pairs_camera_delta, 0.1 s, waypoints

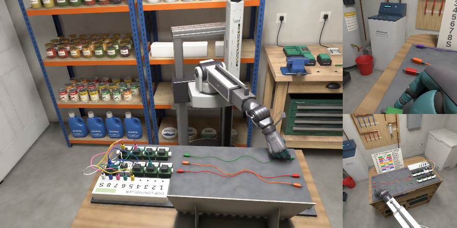R 535 194 1295, 63 69 35, -13 54 -83, 0, tips 14 36 121, 16 62 122, 7 32 70, -7 28 64, -17 31 56. Base. Camera 925, -7 -84 -54

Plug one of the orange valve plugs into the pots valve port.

position x=+0 y=+0 z=+0 thumb thumb_x=+0 thumb_y=-5 thumb_z=+0 index index_x=-1 index_y=+4 index_z=+0 middle middle_x=+0 middle_y=+0 middle_z=+2 ring ring_x=+0 ring_y=+0 ring_z=+1 little little_x=+0 little_y=+0 little_z=+1 | base forward=+0 left=+0 turn_left=+0.0
